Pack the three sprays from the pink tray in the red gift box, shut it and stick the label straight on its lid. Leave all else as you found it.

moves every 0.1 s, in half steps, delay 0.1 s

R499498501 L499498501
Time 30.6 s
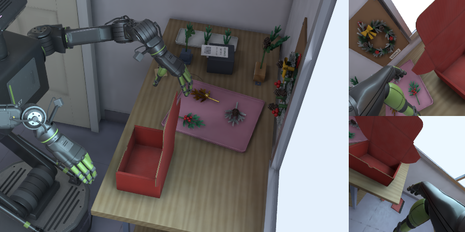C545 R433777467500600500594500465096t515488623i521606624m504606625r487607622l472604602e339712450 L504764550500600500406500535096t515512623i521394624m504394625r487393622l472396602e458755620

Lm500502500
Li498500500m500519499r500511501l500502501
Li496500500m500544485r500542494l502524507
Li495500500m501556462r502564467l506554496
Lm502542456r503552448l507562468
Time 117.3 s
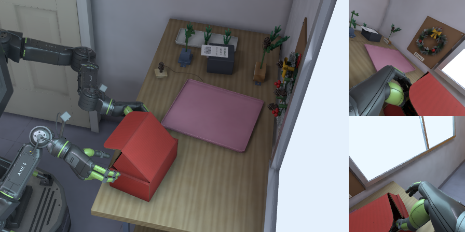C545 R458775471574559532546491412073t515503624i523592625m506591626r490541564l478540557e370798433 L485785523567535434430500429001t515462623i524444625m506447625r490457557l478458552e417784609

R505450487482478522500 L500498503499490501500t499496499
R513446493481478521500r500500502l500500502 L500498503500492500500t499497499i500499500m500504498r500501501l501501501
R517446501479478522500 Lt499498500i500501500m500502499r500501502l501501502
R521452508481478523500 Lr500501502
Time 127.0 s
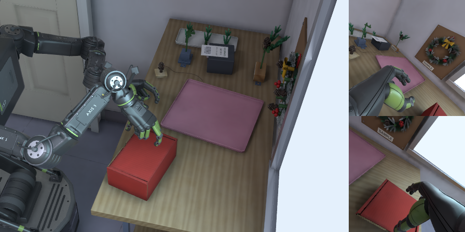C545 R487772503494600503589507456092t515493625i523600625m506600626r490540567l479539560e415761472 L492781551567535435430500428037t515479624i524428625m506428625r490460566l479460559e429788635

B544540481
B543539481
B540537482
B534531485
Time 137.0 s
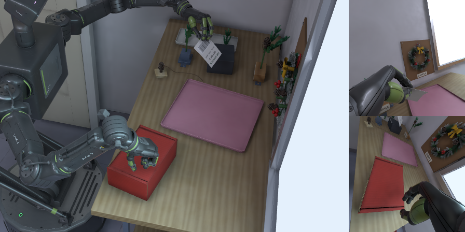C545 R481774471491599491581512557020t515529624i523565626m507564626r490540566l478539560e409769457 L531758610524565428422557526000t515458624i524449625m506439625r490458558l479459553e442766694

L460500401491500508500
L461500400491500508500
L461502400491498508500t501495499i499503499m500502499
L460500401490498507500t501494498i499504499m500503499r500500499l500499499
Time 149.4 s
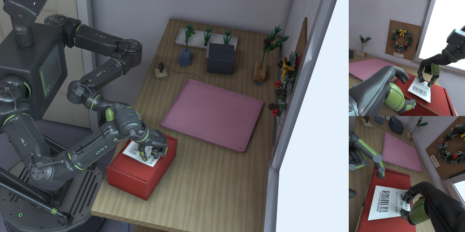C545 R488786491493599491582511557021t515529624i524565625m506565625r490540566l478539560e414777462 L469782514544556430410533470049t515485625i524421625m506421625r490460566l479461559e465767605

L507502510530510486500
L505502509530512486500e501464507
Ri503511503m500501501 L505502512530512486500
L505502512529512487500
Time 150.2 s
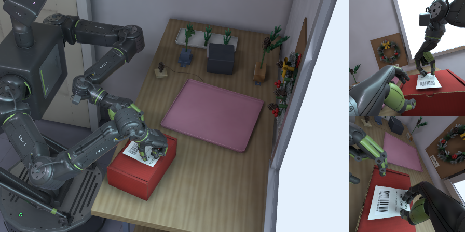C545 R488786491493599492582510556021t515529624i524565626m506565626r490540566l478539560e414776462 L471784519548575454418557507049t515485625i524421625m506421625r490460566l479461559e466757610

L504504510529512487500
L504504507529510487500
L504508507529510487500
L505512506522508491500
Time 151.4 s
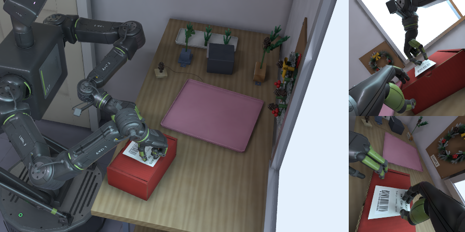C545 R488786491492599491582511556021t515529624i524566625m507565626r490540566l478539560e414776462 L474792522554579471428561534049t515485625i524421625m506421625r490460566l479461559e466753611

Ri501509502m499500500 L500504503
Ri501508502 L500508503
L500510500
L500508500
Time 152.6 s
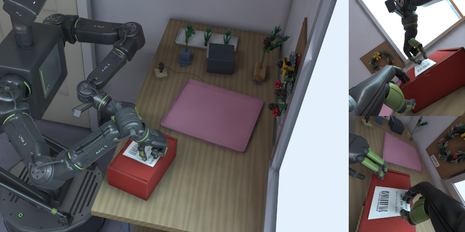C545 R488786491493599491582511556021t515529624i524565626m507565625r490540566l478539560e414776462 L474793522555578471429562533051t515486625i524420625m507419625r490460566l479461559e466755610

L503514500m500504501
Ri502506501
L503514500i500501500
Lm500505501
Lm500506501
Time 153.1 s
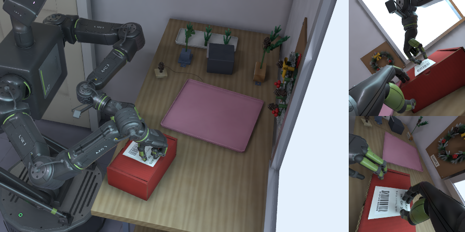C545 R488786491493599491582511556021t515529624i524566625m507565625r490540566l478539560e414776462 L474793522556577470430563533051t515486625i524420625m506419625r490460566l479461559e466755610

R500510500i501505501
R495508488 L503516500i500501501
R490508477 Lm501507501
R494510479i500502501 L503518500
R502510490i499498501 Lm500508500
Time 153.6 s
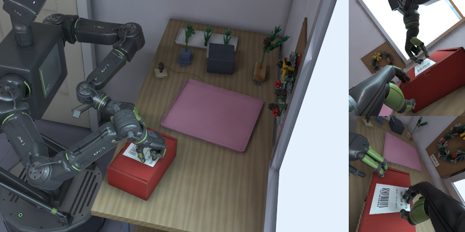C545 R487785488493599492582511557024t515529624i525572626m507565625r490540566l478539560e413776461 L473793522556577470430563532051t515486625i524420626m507418626r490460566l479461559e466755610

R512510516i499496500 L504518499
R521512538i499495500 Li499502499m500509499
R519510550i500499500
R508508550 Lm500509499
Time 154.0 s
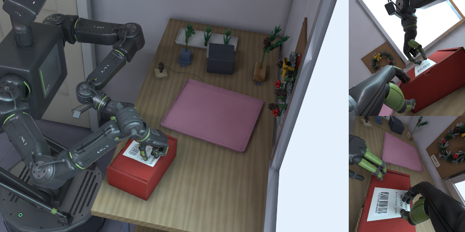C545 R490786495492599491582512556018t515529624i523561625m507564625r490540566l478539560e416776463 L474793522556577470430564532050t515486625i523421625m506419625r490460566l479461559e466755610

R482506539i501506501 Lm500509500
R462508521 Li500501500
R459508491i501506501m499502500 Lm500510500
R466508466m499501500
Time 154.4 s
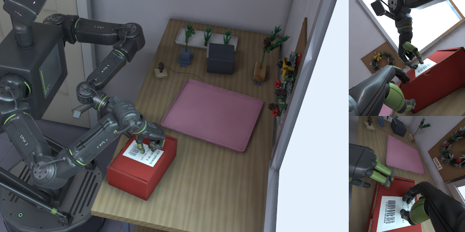C545 R484786498493599491582511556021t515529624i524566626m507565625r490540566l478539560e413778461 L474793522556577470430564532051t515486625i523421625m506419625r490460566l479461559e466755610

R471508451
R472508449m500499500
R464510468i499496499 Li501500500m500511499
R459510497i499496499
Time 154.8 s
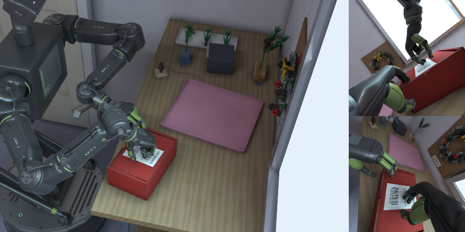C545 R476786490493599491582511556022t515529624i524568626m506565625r490540566l478539560e406778457 L474793522556577470430564532050t515486625i524421625m506419625r490460566l479461559e466755610

R468508521i499495499 Lm500512500
R486506538i500497500
R507506548
R519506553 Lm500512499
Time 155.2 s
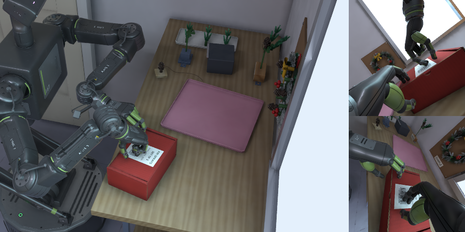C545 R474787498492599491582512556018t515529624i523561624m506563625r490540566l478539560e406779457 L474793522556577470430564532050t515486625i524421625m506419626r490460566l479461559e466755610

R514506553m501502501 L503520500i499500500
R500506544i501504501
R484506518i501505501 Lm500512499
R472508490i501506501m500503501
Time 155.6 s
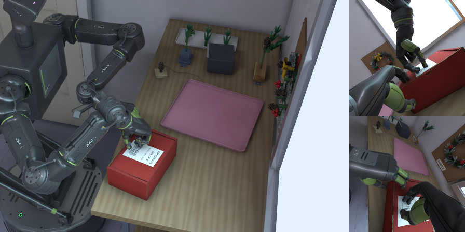C545 R474787504492599491582512556019t515529624i524563625m507564625r490540566l478539560e409779459 L474793522556577470430564532050t515486625i523421625m506420626r490460566l479461559e466755610

R469508466i501505501 L501518499m500513498
R471508451
R478508452i500500501
R483510461i499497500m500499500
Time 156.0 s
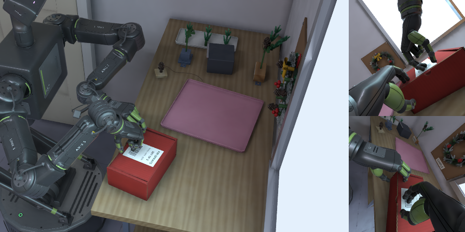C545 R468787496493599491582511557023t515529624i525569626m506566626r490540566l478539560e401779455 L474793522556577470430564532050t515486625i523421625m507420625r490460566l479461559e466755610

R491508476i498496500
Ri498495500
Ri498494500
hold
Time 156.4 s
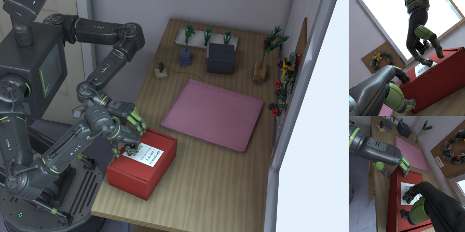C545 R467786494493599492582511557021t515529624i524566626m506565625r490540566l478539560e399779454 L474793522556577470430564532050t515486625i523421625m507420625r490460566l479461559e466755610

R500506497i499496499 L500516500m499513498
R500492497 L500500500
R500472497t500494500i500504499m500506500 L501478501t500506500i500494500m499507499
R496448493t500487500i501514500m500513500 L500448511t500509500i500491500m500501500e499468517
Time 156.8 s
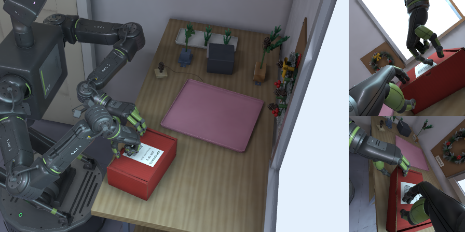C545 R467784492491599491582512556021t515528624i523563625m506566625r490540566l478539560e400778454 L474791521555579471429562534047t515486625i523420625m506428624r490460566l479461559e466754611

R489434485i501514500 L496422525m500489501e499452528
R480430470e490454490 L491410541m501486501e499450540
R474432451i500504500e474450483 L491410549m500489500e498452548
R468434439e469452485 L491422544e497458544
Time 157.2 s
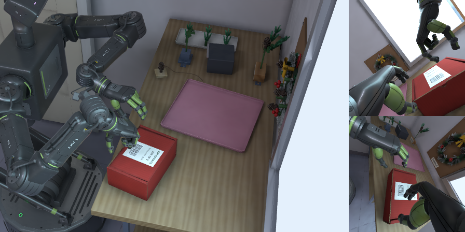C545 R463770485491599491582512556046t515516624i524577625m506578626r490540566l478539560e399769452 L473773529554579471428561534066t514494625i523412625m506415625r490460566l479461559e466743619

R470436441 L493440534m500497500
R475444450e475458493 L496468520
R482458463e478462494 L500490508
R489476480e486480497
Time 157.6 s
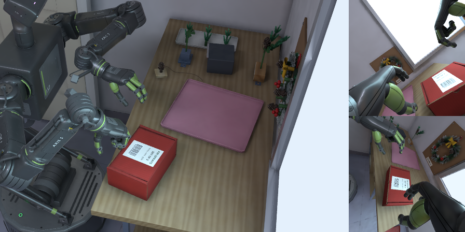C545 R458758473492599491582512556047t515516624i524578625m506578626r490540566l478539560e393760450 L472766533554579471428561534068t514495624i523412625m506412625r490460566l479461559e465739624

hold
hold
R498498504
hold
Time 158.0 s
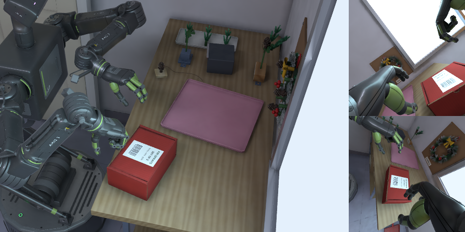C545 R458758473491599491582512556047t515516624i524578625m506578626r490540566l478539560e393759450 L473766533554579471428561534068t514495624i523412625m506412625r490460566l479461559e465739624

hold
hold
R498496504
hold
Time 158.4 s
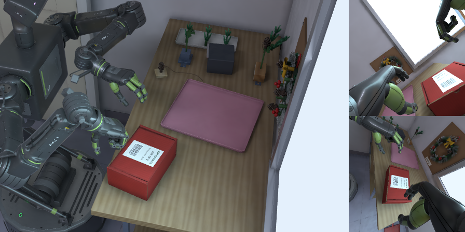C545 R457758473491599491582512556047t515516624i524578625m506578626r490540566l478539560e393759450 L472766533554579471428561534068t514495624i523412625m506412625r490460566l479461559e465739624

hold
hold
hold
hold
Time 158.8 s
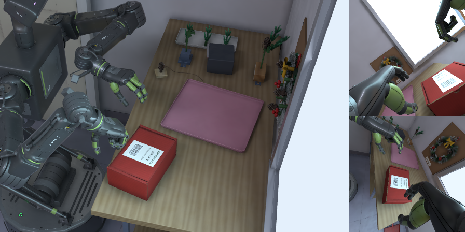C545 R457757473491599491582512556047t515516624i524578625m506578626r490540566l478539560e393759450 L472766533554579471428561534068t514495624i523412625m506412625r490460566l479461559e465739624

done
